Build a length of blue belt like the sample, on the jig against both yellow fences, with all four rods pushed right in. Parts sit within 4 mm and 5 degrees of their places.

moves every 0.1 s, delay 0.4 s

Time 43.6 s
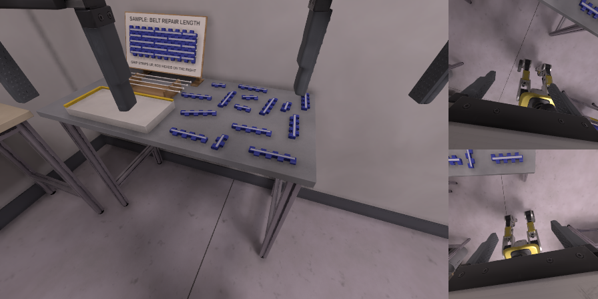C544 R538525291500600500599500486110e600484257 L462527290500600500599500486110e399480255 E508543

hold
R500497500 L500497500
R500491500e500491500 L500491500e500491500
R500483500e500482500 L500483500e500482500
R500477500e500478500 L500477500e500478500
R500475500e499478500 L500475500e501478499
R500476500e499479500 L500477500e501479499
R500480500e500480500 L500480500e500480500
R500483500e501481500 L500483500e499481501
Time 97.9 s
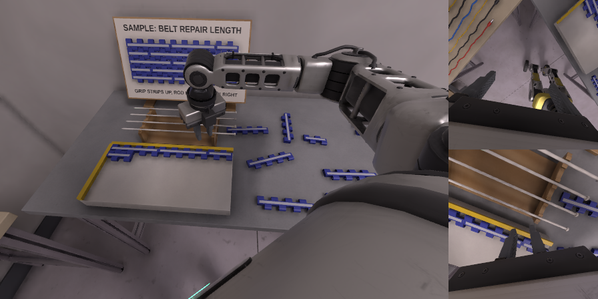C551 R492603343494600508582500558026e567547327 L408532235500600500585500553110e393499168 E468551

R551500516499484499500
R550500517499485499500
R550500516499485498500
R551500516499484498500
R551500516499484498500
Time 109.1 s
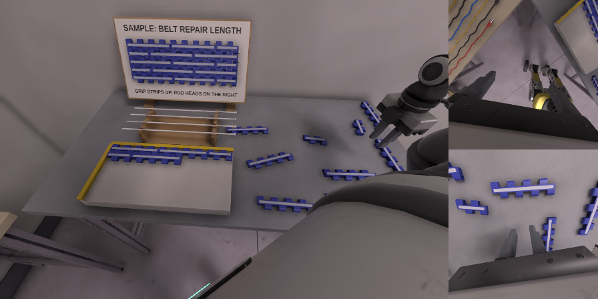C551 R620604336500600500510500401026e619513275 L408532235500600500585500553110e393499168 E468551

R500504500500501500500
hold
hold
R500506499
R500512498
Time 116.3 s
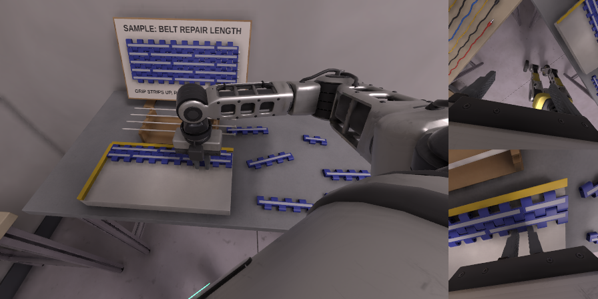C551 R486612320500600499600500492027e558557326 L408532235500600500585500553110e393499168 E468551

R500492498
R499488499500496500500
R497486502500490499500
R493486507500486499500
R489488511500483499500
R487492512500481499500
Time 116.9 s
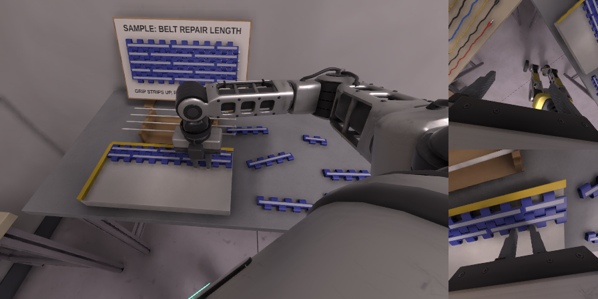C551 R486609319500600500600500495026e558556326 L408532235500600500585500553110e393499168 E468551

R485496514500481499497
R484498515501481499500
R485499515501481499500
R485500514501481499500
R485500514500481499500
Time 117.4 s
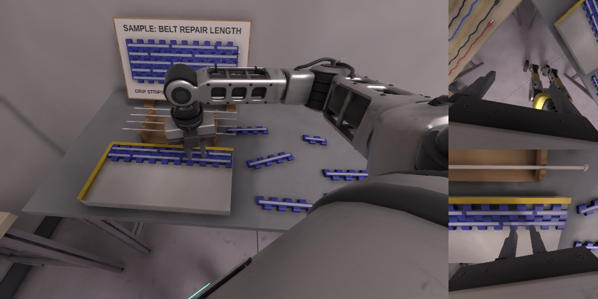C551 R481604324502600500597498524025e551553328 L408532235500600500585500553110e393499168 E468551

R485500515501481500500
R485500515501482500496
R485500515501482499500
R484499515501481499500e483492500
R484500514501481500500e484491500
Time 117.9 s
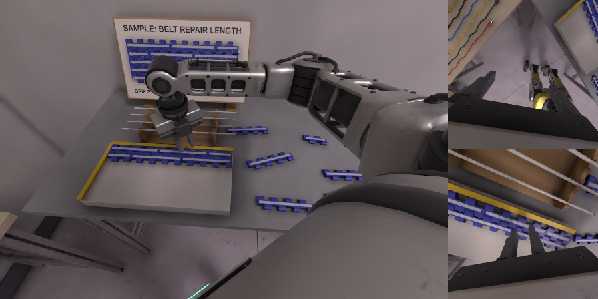C551 R473603332504600502582496557023e542550328 L408532235500600500585500553110e393499168 E468551

R485500515501481500500
R485500515501481500500
R485500515501481500500
R485500515501481500500
R485500514502481500500
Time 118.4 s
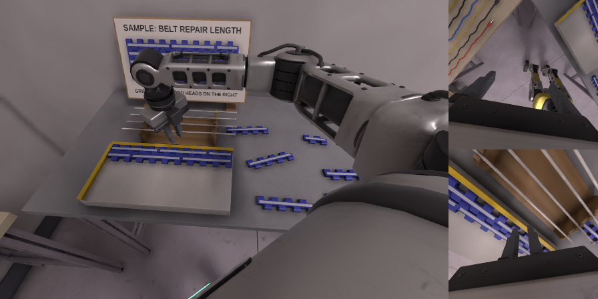C551 R464603340504600504557494582019e533547328 L408532235500600500585500553110e393499168 E468551

R485501514502482500500
R486502513501483500500
R489502510501486500500
R493502507501491500500
R497502504501496500500
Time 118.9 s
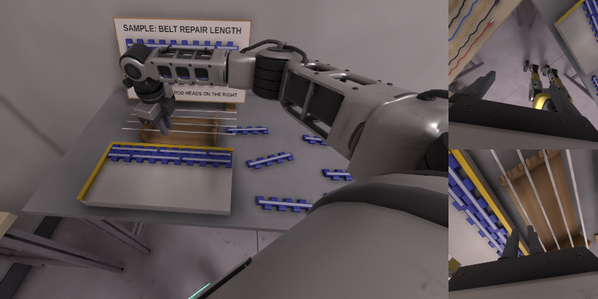C551 R456603348502600507525492597019e524545326 L408532235500600500585500553110e393499168 E468551

hold
hold
hold
R500507500
R500513500
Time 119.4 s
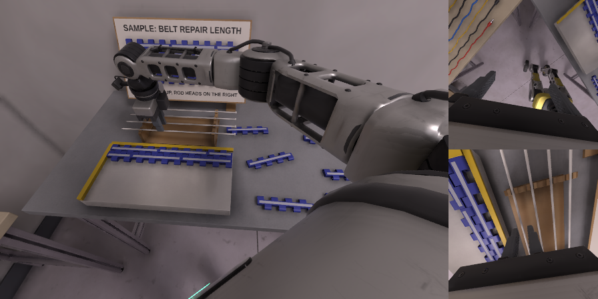C551 R452604352501600509507491599019e519545324 L408532235500600500585500553110e393499168 E468551

R500514500
R500511501
R500508501
R500504500
hold
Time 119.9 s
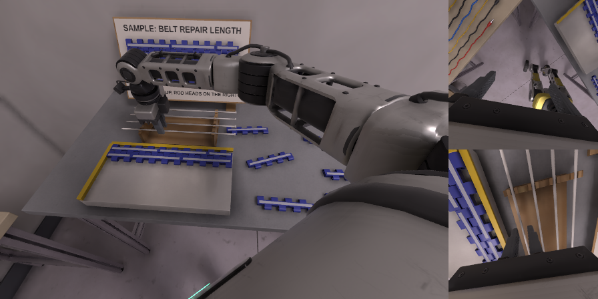C551 R452608352501600509507491599019e519547324 L408532235500600500585500553110e393499168 E468551

hold
R500500501500500500481
hold
R500500500
hold
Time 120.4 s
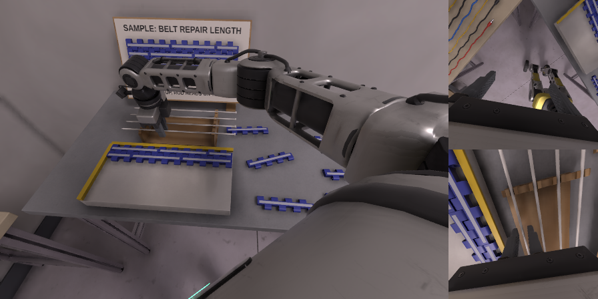C551 R452611352501600509507491599016e519548323 L408532235500600500585500553110e393499168 E468551

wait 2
R506490498499500500500
R514480495498500501500
R530482491495500501500
R544491486492500500500e548498513
R551497484491500500500e553500510
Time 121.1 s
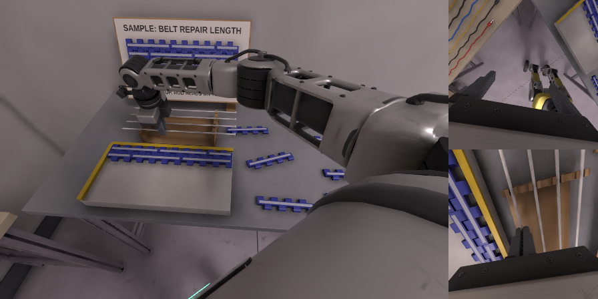C551 R454608352501600508507492599003e520547324 L408532235500600500585500553110e393499168 E468551

R552499483491500500500e554502505
R552501483491500500500e552502501
R552501483491500500500
R552500483491500500500
R552500483491500500500
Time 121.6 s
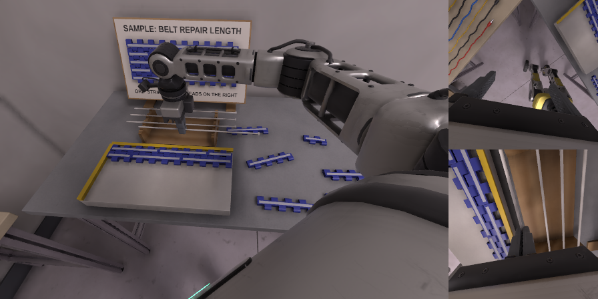C551 R475604345499600497507503600003e546547330 L408532235500600500585500553110e393499168 E468551

R552500483491499500500
R552501483490499500500
R552501484490500500500
R552500484491500500500
R551500484492500501500
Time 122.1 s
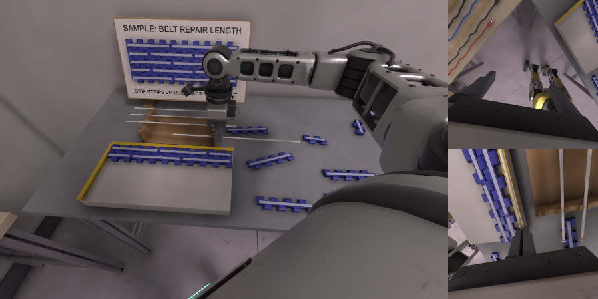C551 R503604336499598481507519598003e573546325 L408532235500600500585500553110e393499168 E468551

R551500484491500501500
R551501484491500500500
R549504484492500500500
R538516487495500500500
R523525492
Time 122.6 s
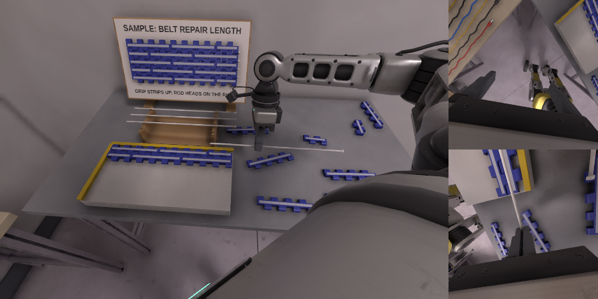C551 R535604327497593464506536593003e596540313 L408532235500600500585500553110e393499168 E468551

R503521497
R488510500
R488503501
R495501501500500500500
hold
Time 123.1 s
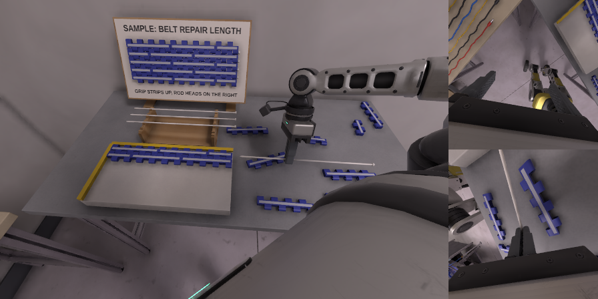C551 R548612322497591458506542591003e604536306 L408532235500600500585500553110e393499168 E468551

hold
R498500500
R496501499500500499500
R494501500
R493500500
R492500501
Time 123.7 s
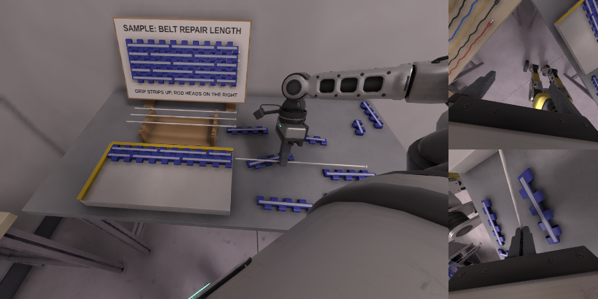C551 R545613322497591458506542590003e602538308 L408532235500600500585500553110e393499168 E468551

R492500501
hold
R499500500
hold
hold
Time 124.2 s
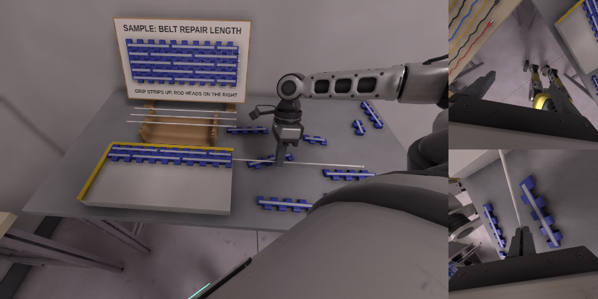C551 R541613322498591458506542590003e600540310 L408532235500600500585500553110e393499168 E468551

hold
R489500501
R478500502e486506512
R469500503
R464500503
R462500502
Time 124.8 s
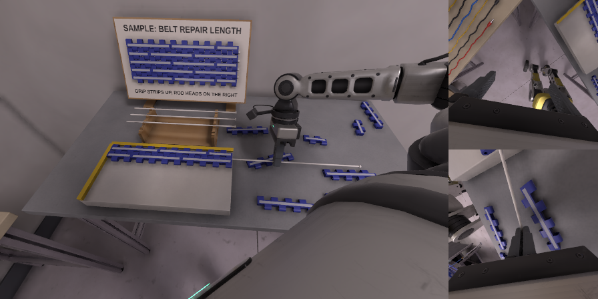C551 R539613322498591458506542590003e599541311 L408532235500600500585500553110e393499168 E468551

R463500502
R469500502
R477500502
R487500502
R495500501500500500519
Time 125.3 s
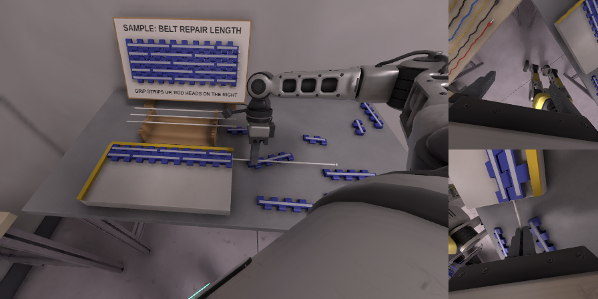C551 R520613323498591458506542590003e585547319 L408532235500600500585500553110e393499168 E468551

hold
hold
hold
R502500499
R515500499
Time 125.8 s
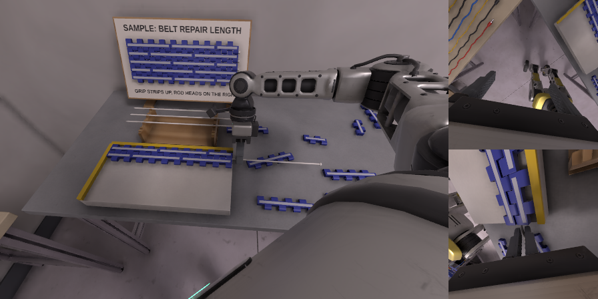C551 R513613324498591458506542590022e580549322 L408532235500600500585500553110e393499168 E468551

R530500498
R543500497
R552501496
R555501496
R556501496
R556501496
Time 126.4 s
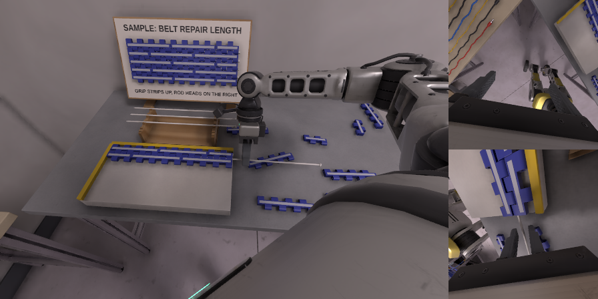C551 R522613323498591458506542590022e589546317 L408532235500600500585500553110e393499168 E468551

R555501496
R554501496
R551500496
R540500497
R527500498
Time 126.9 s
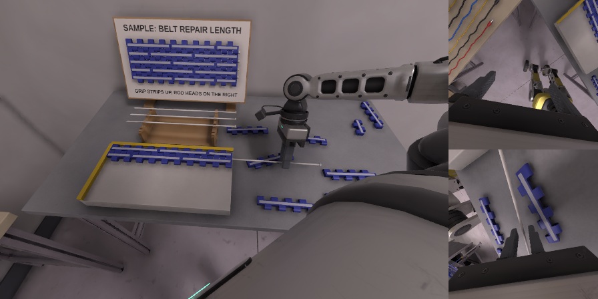C551 R552614321498591458506542590022e607534303 L408532235500600500585500553110e393499168 E468551

R514501499
hold
R500500500500500500500
hold
R500500501500500500485
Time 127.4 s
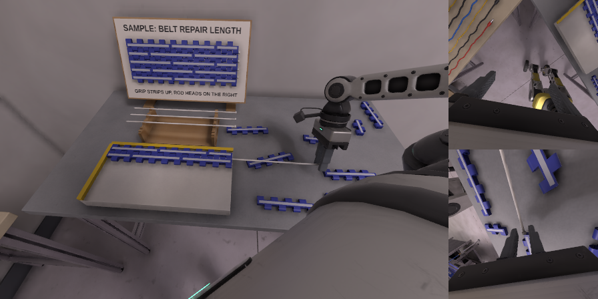C551 R574614320498591458506542590022e613526295 L408532235500600500585500553110e393499168 E468551

R500499502
R498499502
R489498502500500501500
R478498502
R468497502500500500497
R462497502
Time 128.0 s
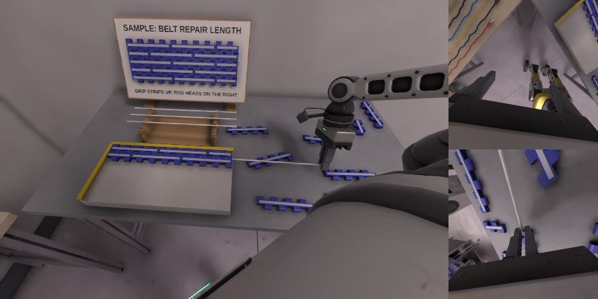C551 R574614320498591458506542590008e613526295 L408532235500600500585500553110e393499168 E468551

R459498502
R459500503501500500500
R460500503505500500500
R460500503509500500500e486510515
R460500503512500500500e485508515
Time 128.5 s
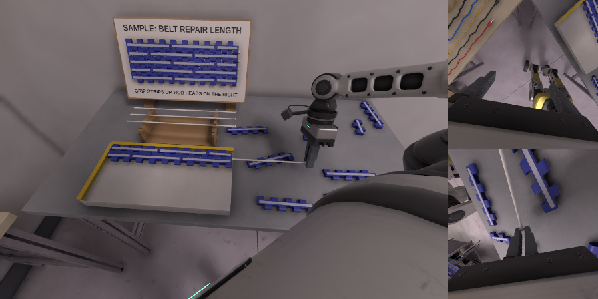C551 R559613321497591458506542590007e608533302 L408532235500600500585500553110e393499168 E468551

R461500504513500500500
R461501504514500500500
R461501504514500499500
R461500504514500499500
R462500504513500500500
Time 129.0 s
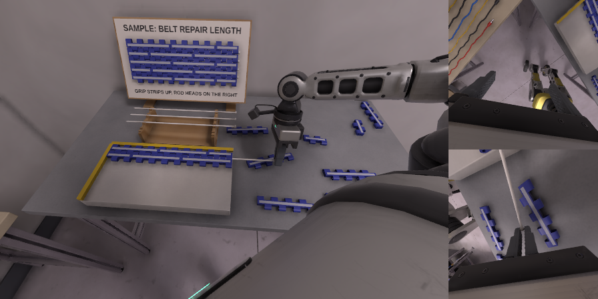C551 R535613323498596474506526596008e599539310 L408532235500600500585500553110e393499168 E468551

R468500502510500500500
R476500502506500500500
R485500501503500500500
R492500501501500500506
R497500500
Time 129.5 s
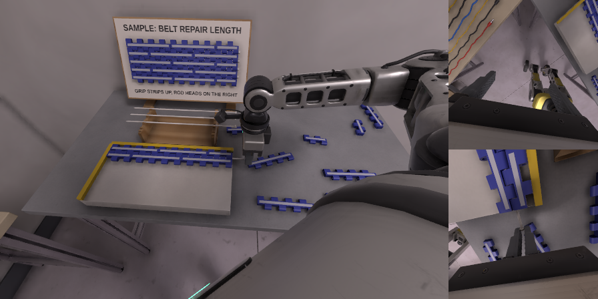C551 R514613325500600498507502600008e586547319 L408532235500600500585500553110e393499168 E468551

hold
hold
hold
R500496500
R503492499
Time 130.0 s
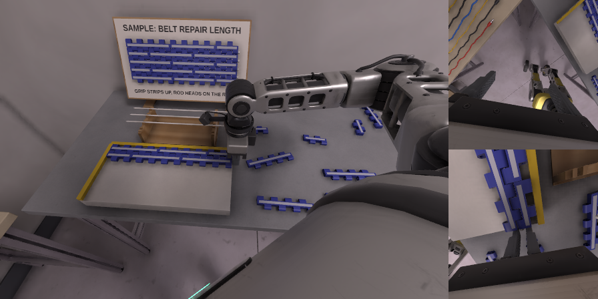C551 R510613325501600500507500600013e581548321 L408532235500600500585500553110e393499168 E468551

R509493500500504500500
R515499500500508500500
R515501500499513500500
R513501500499516500503
R513501501500518500500
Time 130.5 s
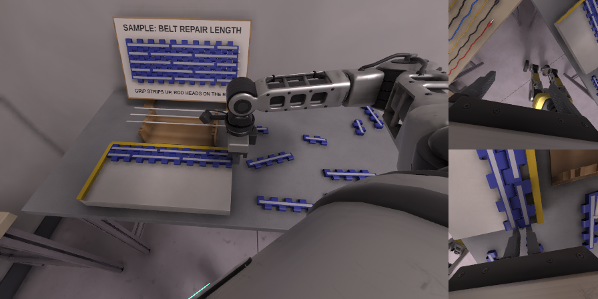C551 R512611325500600500507500600014e584547320 L408532235500600500585500553110e393499168 E468551

R513501500500518500503
R513501500500518500500
R513501500500518500500
R513501500500518500500
R513501500500518500505
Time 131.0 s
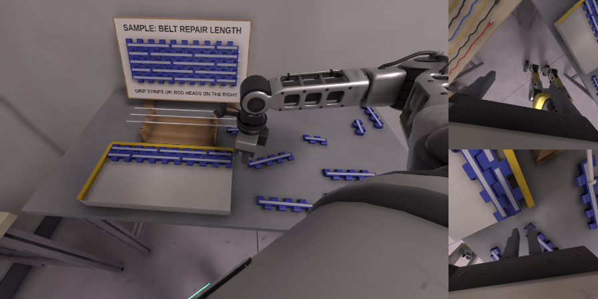C551 R520611325500600500538500593018e591545316 L408532235500600500585500553110e393499168 E468551

R513501501500518500500
R513501501500518500500
R512501500500518500500
R512501500500518500503
R513502500500518500500
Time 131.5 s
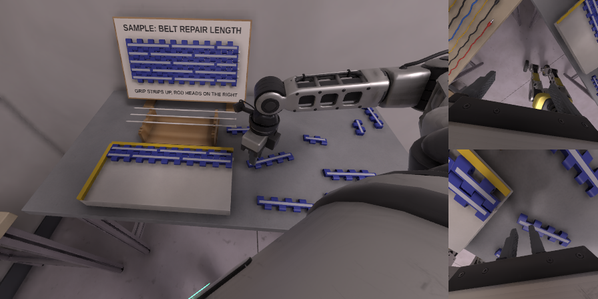C551 R527612326500600500567500574023e597542312 L408532235500600500585500553110e393499168 E468551

R513502500500518500500
R512503501500517500500
R510504500500516500500
R508504500500513500500
R505504500500508500500
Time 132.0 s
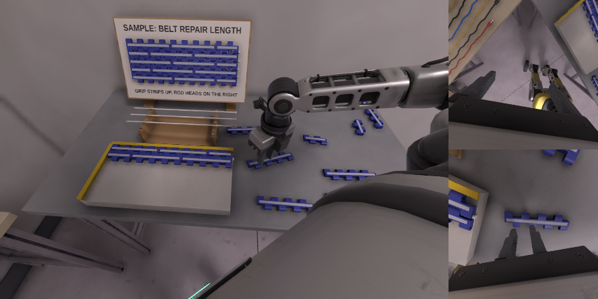C551 R533613326500600500587500550026e602539308 L408532235500600500585500553110e393499168 E468551

R502503500500504500500
hold
hold
R500506500
R500512500
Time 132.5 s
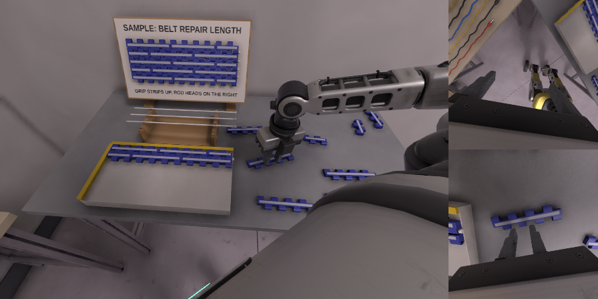C551 R538615326500600500596500528026e604538306 L408532235500600500585500553110e393499168 E468551

R500514500500500499500
R500511500
R500507499
R500504500
hold
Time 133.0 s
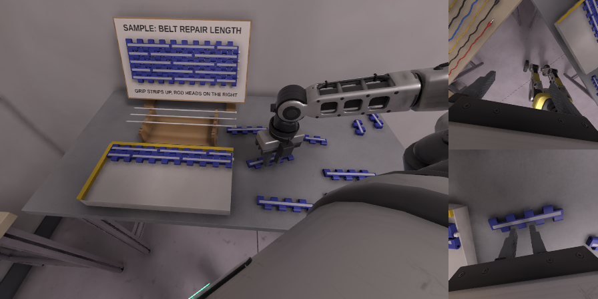C551 R538618326500600500596500528026e603539307 L408532235500600500585500553110e393499168 E468551

hold
R500500500500500500474
hold
hold
hold
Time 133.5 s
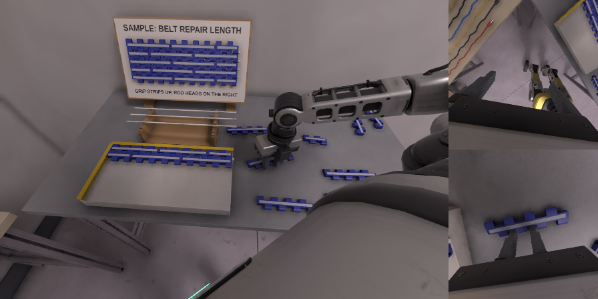C551 R538621326501600500596499528026e602540307 L408532235500600500585500553110e393499168 E468551

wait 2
R499487500
R497473500500501500500
R485466498500503500500
R471467496499504500500e486502515
R459476495499504500500
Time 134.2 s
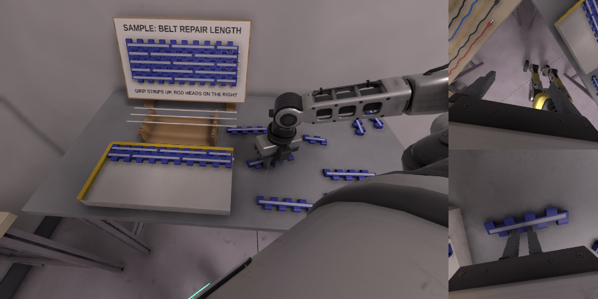C551 R537619326501600500596499528017e603540307 L408532235500600500585500553110e393499168 E468551

R453486495500504500500
R450493494500505500500
R449497493500505500500
R448499494500504501500
R448500494500504501500
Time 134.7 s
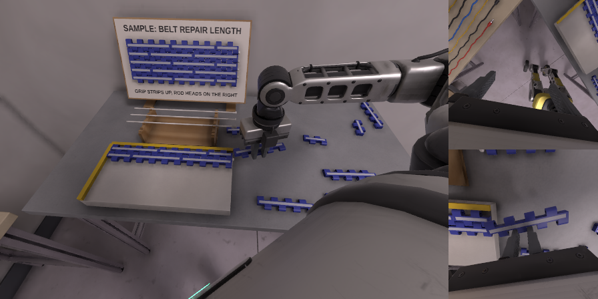C551 R521605324500600500598500521017e592543316 L408532235500600500585500553110e393499168 E468551

R449500494501505500500e447511513
R449500493501505500500e447507510
R448500493500504501500
R449500494500504501500
R449500494500504500500
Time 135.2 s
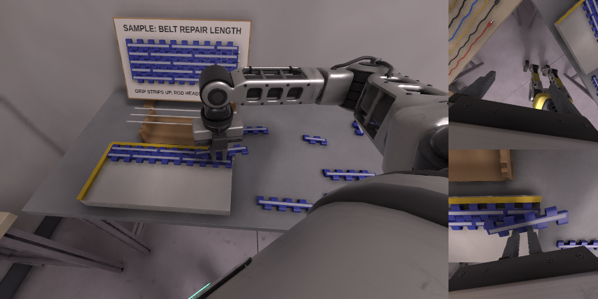C551 R490604320501600500599499511017e564552326 L408532235500600500585500553110e393499168 E468551

R449500494500504500500
R449500494501504501500
R449500494501505501500
R449500494500505501500
R449501494500504501500e452491481
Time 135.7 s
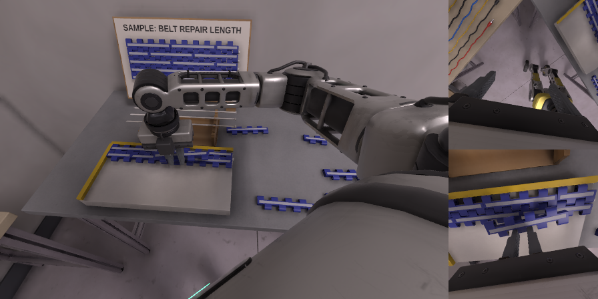C551 R462604316501600499600499503017e535555326 L408532235500600500585500553110e393499168 E468551

R451506495501504501500
R458511496501504501500
R475516498
R491518500
R500513501
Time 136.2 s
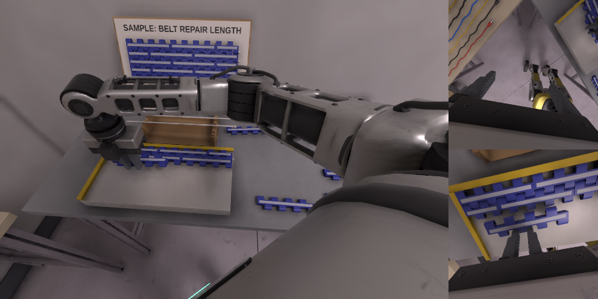C551 R437605313501600500600499495017e508552316 L408532235500600500585500553110e393499168 E468551

hold
hold
hold
R499501502
R497502504499500500500
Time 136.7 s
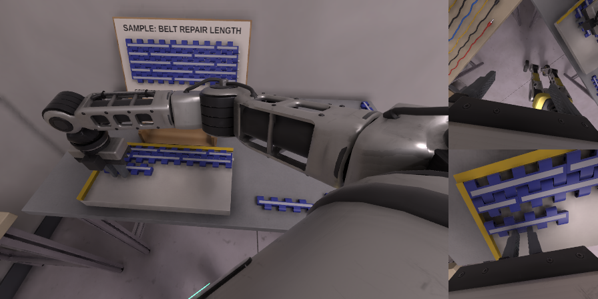C551 R430612312500600500600500494017e502554311 L408532235500600500585500553110e393499168 E468551

R498501505
R499500506
R500500508
R500500509
R500500507
R500500503500500500510
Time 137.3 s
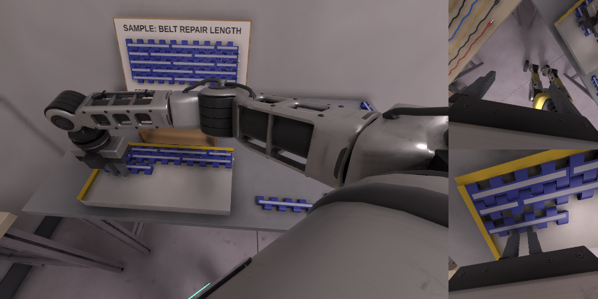C551 R430612314500600499600500493017e502554310 L408532235500600500585500553110e393499168 E468551

R500500502500500500509
hold
hold
R500500499
R500497498
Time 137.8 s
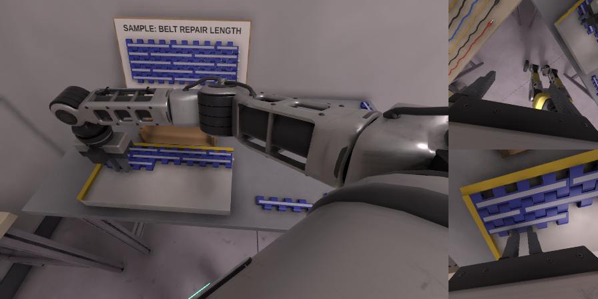C551 R430612317500600499600500493027e501553310 L408532235500600500585500553110e393499168 E468551

R501492498
R507484500
R516479504
R532483509
R545490512e545501527
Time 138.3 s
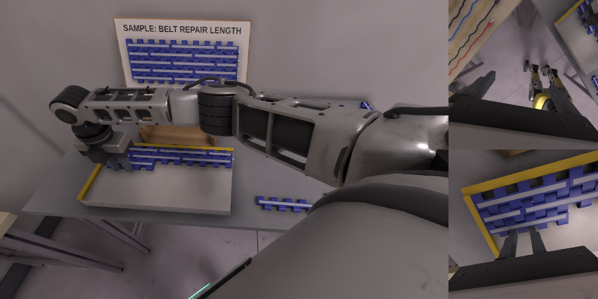C551 R430611317500600499600500493026e502553311 L408532235500600500585500553110e393499168 E468551

R552496513500499499500
R553499512
R553501511
R554501511
R554500510
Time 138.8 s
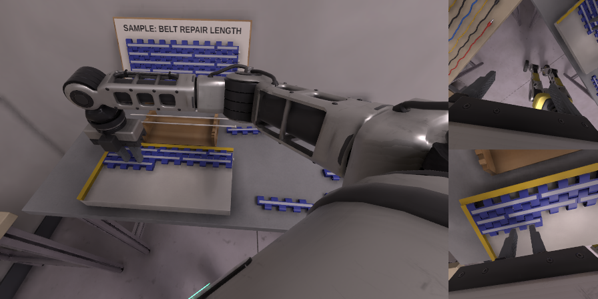C551 R448603321500600500600500494026e520553322 L408532235500600500585500553110e393499168 E468551

R554500509e553497504
R553501507e553493501
R553501506500499500500
R554500505
R554500504
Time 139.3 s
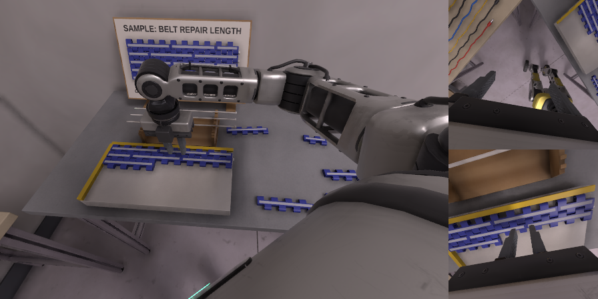C551 R475603327500600500600500494026e549554328 L408532235500600500585500553110e393499168 E468551

R554500502
R554500499
R553500498
R553500497
R553500495500499499500
